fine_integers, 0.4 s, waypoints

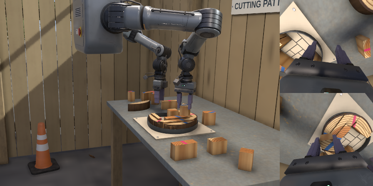R 390 -169 145, 0 0 -100, -68 74 0, 42. L 404 153 102, 1 0 -100, 72 69 1, 63. Base. Camera -338 -1415 520, 36 91 -21, 93 -36 1
39010,-16942,14491,-11384,29271,-4,4240,40417,15311,10170,12326,28861,82,6348,0,0,0

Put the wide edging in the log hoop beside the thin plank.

37114,-10183,14435,-21494,22911,-12,3453,37483,26456,10185,680,31380,91,6348,-2,-7,-1
